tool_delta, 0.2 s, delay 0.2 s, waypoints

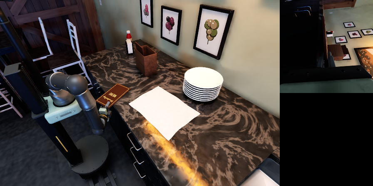R -288 795 815, 15 0 99, 0 -100 0, 9. Base. Camera 801, -5 65 76, 100 7 0

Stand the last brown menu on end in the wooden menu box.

R495514503500500500491 B500500500
